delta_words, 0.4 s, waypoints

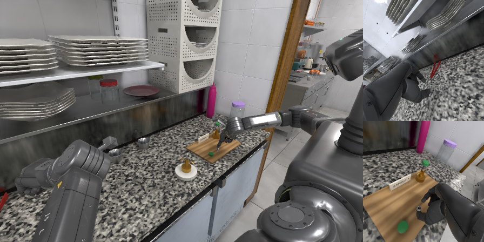R 235 571 906, -30 95 13, 39 0 92, 15, tips 15 26 124, 15 68 125, 7 43 74, -10 41 66, -21 39 60. L -320 374 348, -32 94 11, 88 34 -33, 9, tips 15 -29 124, 15 -64 125, 6 -44 74, -10 -40 66, -21 -39 60. Base. Camera 1471, 2 43 90, 100 -4 0

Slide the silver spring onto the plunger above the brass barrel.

R down 29 away 1 cw 1 close 1t500500500i500500500m500500500r500500500l500500500 L right 0 open 1t500500500i500499501m500500500r500500500l500500500 B500500500
